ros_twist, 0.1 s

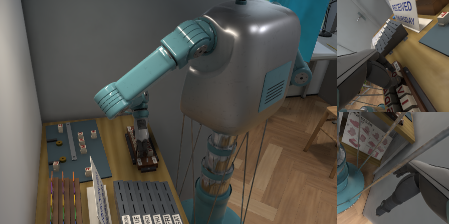R 161 -151 -5, -11 -10 -99, 76 63 -15, 96, tips 15 -12 123, 21 106 124, 4 106 125. L 173 313 43, -3 1 -100, 88 -48 -3, 5, tips 15 -33 124, 15 -61 125, 7 -44 63. Base. Camera -578 987 869, 57 -63 -53, -71 -70 7

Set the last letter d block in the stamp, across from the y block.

right_twist: {linear: {x: 0.000, y: 0.000, z: 0.000}, angular: {x: 0.00, y: 0.00, z: 0.00}}
right_gripper: {position: 0.096}
right_thumb: {thumb_x: 0.000, thumb_y: 0.000, thumb_z: 0.000}
right_index: {index_x: 0.000, index_y: 0.000, index_z: 0.000}
right_middle: {middle_x: 0.000, middle_y: 0.000, middle_z: 0.000}
left_twist: {linear: {x: 0.000, y: 0.000, z: 0.000}, angular: {x: 0.00, y: 0.00, z: 0.00}}
left_gripper: {position: 0.008}
left_thumb: {thumb_x: -0.001, thumb_y: 0.013, thumb_z: 0.002}
left_index: {index_x: -0.001, index_y: -0.020, index_z: 0.003}
left_middle: {middle_x: 0.000, middle_y: 0.000, middle_z: 0.000}
cmd_vel: {linear: {x: 0.000, y: 0.000}, angular: {z: 0.00}}
